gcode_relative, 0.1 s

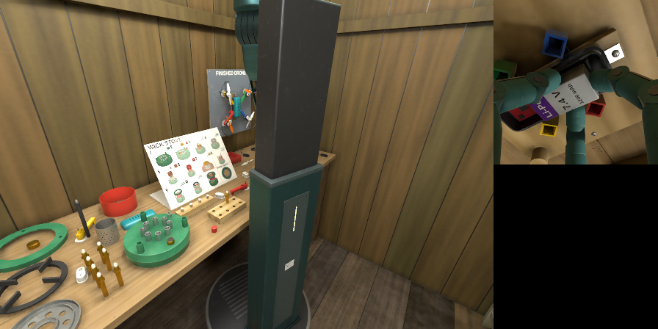R 311 -411 845, -5 -2 -100, -72 70 2, 29, tips 0 -24 151, 19 11 152, -20 11 152. Base. Camera -583 489 1352, 75 -53 -40, -57 -82 1

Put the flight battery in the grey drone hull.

G91 G1 X-0.1 Y-0.4 Z-0.1 A0.2 B-0.1 C0.0 S14.6
